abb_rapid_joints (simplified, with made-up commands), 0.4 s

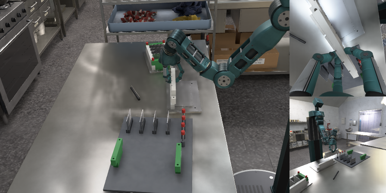R joints 8 30 107 -32 -108 -147, 512 -116 168, -3 1 -100, -51 86 2, 11, tips 0 -6 151, 24 14 152, -6 3 152. Torso joints 709. Base. Camera 490 1200 953, 9 -83 -55, -100 -7 -6
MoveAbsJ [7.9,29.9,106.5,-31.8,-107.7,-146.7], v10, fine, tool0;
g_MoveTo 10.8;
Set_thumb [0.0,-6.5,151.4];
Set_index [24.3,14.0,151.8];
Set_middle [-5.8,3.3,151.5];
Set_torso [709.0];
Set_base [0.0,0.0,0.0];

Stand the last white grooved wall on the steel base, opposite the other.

MoveAbsJ [20.7,22.9,116.0,-25.1,-106.0,-156.7], v300, fine, tool0;
g_MoveTo 0.0;
Set_thumb [0.0,8.3,142.7];
Set_index [3.6,2.2,141.9];
Set_middle [13.0,-7.5,137.8];
